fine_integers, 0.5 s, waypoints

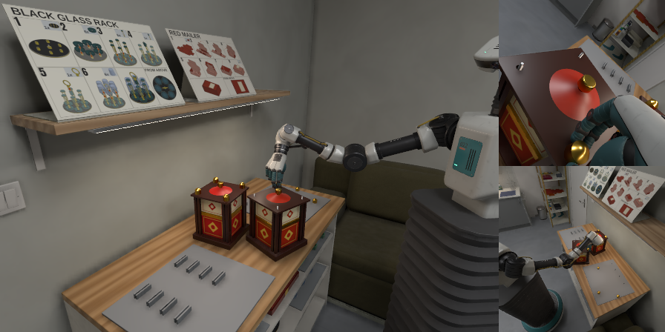R 594 -354 237, 0 0 -100, 47 88 0, 21, tips 15 28 125, 24 64 126, 6 64 126, -10 40 66, -21 39 59. Base. Camera 790 782 724, -5 -94 -33, -100 6 0
59377,-35423,23680,-7568,-30461,-17,2061,1499,2834,12474,2359,6425,12597,610,6364,12568,-1017,4033,6599,-2144,3858,5926,0,0,0

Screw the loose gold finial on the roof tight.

59395,-35423,23671,-6093,-30774,-25,305,1531,3934,12207,2338,5920,12446,616,5858,12376,-1014,4039,6087,-2030,3982,5579,-2,5,5
